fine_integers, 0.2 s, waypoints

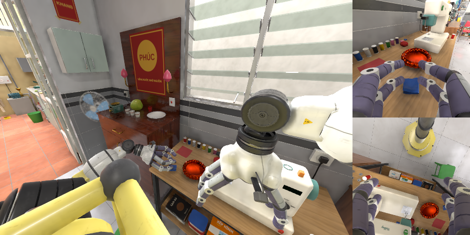R 449 129 1072, 0 0 -100, -56 83 0, 202, tips 30 -117 235, 29 116 235, -29 116 235, -29 -116 235. L 552 608 841, 70 -61 -38, -66 -75 0, 43, tips 29 34 235, 29 -34 235, -29 -34 235, -29 34 235. Camera 130 69 1500, 60 69 -41, 76 -65 0
44868,12890,107154,-9205,30032,8,20170,2951,-11661,23464,2948,11637,23472,-2948,11637,23472,-2948,-11638,23471,55170,60786,84079,21740,-8190,14636,4291,2946,3423,23451,2948,-3429,23462,-2948,-3436,23459,-2948,3415,23474

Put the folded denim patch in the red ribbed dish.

44903,12946,107128,-9213,30039,11,20170,2951,-11659,23465,2948,11634,23473,-2948,11634,23473,-2948,-11635,23473,55693,60972,82132,21719,-8172,14659,4184,2946,3393,23451,2948,-3379,23455,-2948,-3386,23452,-2948,3372,23468
